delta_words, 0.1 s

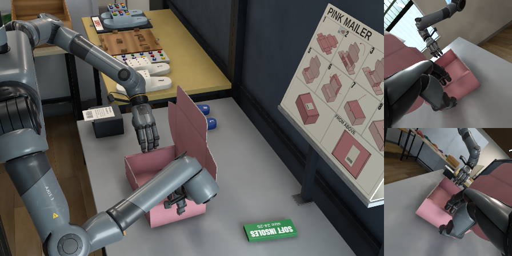R -37 954 1051, -8 98 20, -37 -21 91, 42, tips 17 18 123, 26 76 125, 6 77 127, -15 76 121. L -157 953 1342, 7 98 -20, -38 21 90, 42, tips 17 -17 123, 26 -76 125, 6 -77 126, -15 -76 121. Base. Camera 1053, 1 55 84, 100 -1 0

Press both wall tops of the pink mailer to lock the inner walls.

R right 6 down 10 away 4 tipaway 0 close 1t500499500i500501499m500499498r500500500 L right 7 down 10 away 3 tipaway 0t500500500i500500500m500501499r500501500 B500500500
